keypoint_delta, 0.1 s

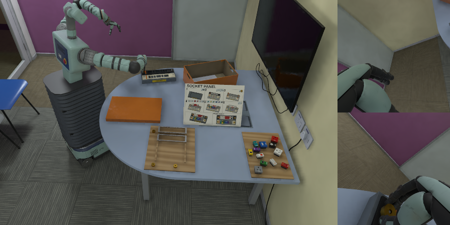R -203 1359 1984, 0 100 -1, 8 1 100, 16, tips 14 23 104, 20 51 105, 5 52 106. L -443 1087 2162, 0 100 0, -77 0 -63, 81, tips 13 10 103, 18 -89 104, 3 -89 105. Base. Camera 1419, 1 68 73, 100 -2 0

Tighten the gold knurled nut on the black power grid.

R500501499494500518507499485t500517494i498490497m500489495 L500500500 B500500500
